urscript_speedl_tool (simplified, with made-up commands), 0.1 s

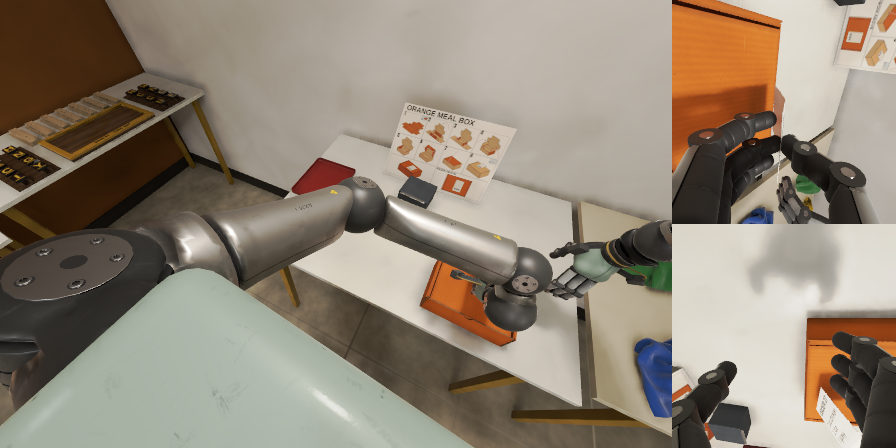R 580 615 305, -10 97 22, -47 14 -87, 90, tips 0 -55 145, 23 53 147, 0 53 147, -23 52 147. L 396 595 282, 43 70 58, 31 -71 63, 0, tips 0 5 143, 23 -16 146, 0 -9 143, -23 -16 146. Base. Head 32 53. Camera 785, 0 80 60, 100 0 0

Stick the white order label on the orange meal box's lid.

right: speedl(in_tool([0.001, 0.001, -0.004, 0.00, 0.00, 0.00]), a=5)
right: rq_move(73)
right: set_thumb([0.000, 0.000, 0.000])
right: set_index([0.000, 0.000, 0.000])
right: set_middle([0.000, 0.000, 0.000])
right: set_ring([0.000, 0.000, 0.000])
left: speedl(in_tool([-0.045, -0.038, -0.026, 0.03, -0.02, 0.00]), a=5)
left: rq_move(255)
left: set_thumb([0.000, 0.000, 0.000])
left: set_index([0.000, 0.000, 0.000])
left: set_middle([0.000, 0.000, 0.000])
left: set_ring([0.000, 0.000, 0.000])
set_base([0.000, 0.000, 0.00])
set_head([0.00, 0.00])
